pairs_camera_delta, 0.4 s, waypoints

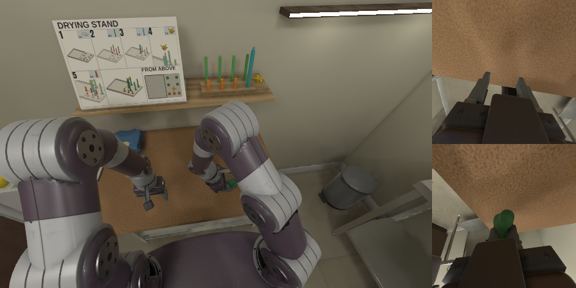R 52 185 711, 49 53 69, -11 -75 66, 14. L -237 216 664, 0 66 75, 99 -11 10, 60. Base. Camera 1538, 0 -66 -75

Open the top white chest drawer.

R: position x=+0 y=+0 z=-1 rotation rx=+0.1 ry=-0.3 rz=-0.3 grip=-7 | L: position x=+0 y=+0 z=+0 | base forward=-1 left=+17 turn_left=+0.0
